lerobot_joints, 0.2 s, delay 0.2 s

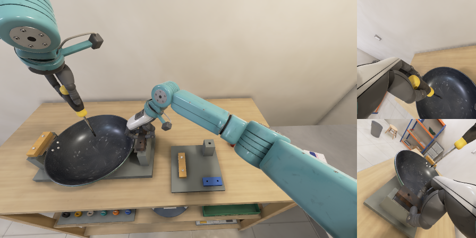R joints 68 -1 -63 67 72 -69 -33, 488 118 125, 0 -1 -100, 2 100 -1, 13, tips 17 27 107, 17 66 108, 6 43 65. L joints 143 41 -125 115 86 -91 114, 479 270 334, 0 0 -100, -63 -77 0, 23, tips 15 -26 124, 23 -64 126, 6 -63 125. Torso joints 319. Base. Head -3 46. Camera 145 -4 576, 70 -4 -72, -5 -100 0
{"right_j1.pos": 68.3, "right_j2.pos": -1.3, "right_j3.pos": -63.3, "right_j4.pos": 67.0, "right_j5.pos": 71.7, "right_j6.pos": -69.1, "right_j7.pos": -32.7, "right_grip.pos": 13, "right_thumb_x.pos": 17.2, "right_thumb_y.pos": 26.9, "right_thumb_z.pos": 106.6, "right_index_x.pos": 17.4, "right_index_y.pos": 65.5, "right_index_z.pos": 108.1, "right_middle_x.pos": 6.4, "right_middle_y.pos": 43.4, "right_middle_z.pos": 64.9, "left_j1.pos": 142.9, "left_j2.pos": 41.2, "left_j3.pos": -125.1, "left_j4.pos": 115.3, "left_j5.pos": 85.7, "left_j6.pos": -90.9, "left_j7.pos": 114.4, "left_grip.pos": 24, "left_thumb_x.pos": 15.1, "left_thumb_y.pos": -25.7, "left_thumb_z.pos": 124.4, "left_index_x.pos": 23.3, "left_index_y.pos": -63.9, "left_index_z.pos": 125.8, "left_middle_x.pos": 6.0, "left_middle_y.pos": -62.8, "left_middle_z.pos": 125.4, "t1.pos": 318.7, "forward.pos": 0.0, "left.pos": 0.0, "turn_left.pos": 0.0, "pan.pos": -2.9, "tilt.pos": 45.7}

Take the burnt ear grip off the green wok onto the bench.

{"right_j1.pos": 67.8, "right_j2.pos": 6.1, "right_j3.pos": -62.2, "right_j4.pos": 74.3, "right_j5.pos": 63.8, "right_j6.pos": -67.0, "right_j7.pos": -15.1, "right_grip.pos": 0, "right_thumb_x.pos": 17.3, "right_thumb_y.pos": 33.1, "right_thumb_z.pos": 104.1, "right_index_x.pos": 18.7, "right_index_y.pos": 57.2, "right_index_z.pos": 104.6, "right_middle_x.pos": 6.4, "right_middle_y.pos": 44.4, "right_middle_z.pos": 63.1, "left_j1.pos": 143.0, "left_j2.pos": 41.2, "left_j3.pos": -125.1, "left_j4.pos": 115.3, "left_j5.pos": 85.8, "left_j6.pos": -91.0, "left_j7.pos": 114.3, "left_grip.pos": 8, "left_thumb_x.pos": 17.7, "left_thumb_y.pos": -46.8, "left_thumb_z.pos": 118.3, "left_index_x.pos": 22.3, "left_index_y.pos": -51.2, "left_index_z.pos": 121.8, "left_middle_x.pos": 5.6, "left_middle_y.pos": -54.5, "left_middle_z.pos": 122.1, "t1.pos": 318.5, "forward.pos": 0.0, "left.pos": 0.0, "turn_left.pos": 0.0, "pan.pos": -3.0, "tilt.pos": 45.7}
